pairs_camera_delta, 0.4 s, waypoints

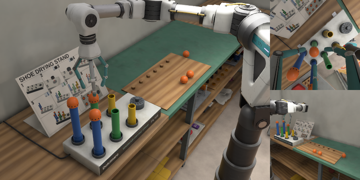R -169 -8 1131, 1 84 54, 95 16 -27, 73, tips 0 -43 199, 37 21 200, -37 22 200. Base. Camera 1742, 1 -81 -58

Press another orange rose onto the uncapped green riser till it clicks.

position x=+61 y=-44 z=+39 rotation rx=+0.5 ry=+3.3 rz=+1.9 grip=+1 thumb thumb_x=+0 thumb_y=+0 thumb_z=+1 index index_x=+1 index_y=+1 index_z=+1 middle middle_x=-1 middle_y=+0 middle_z=+0
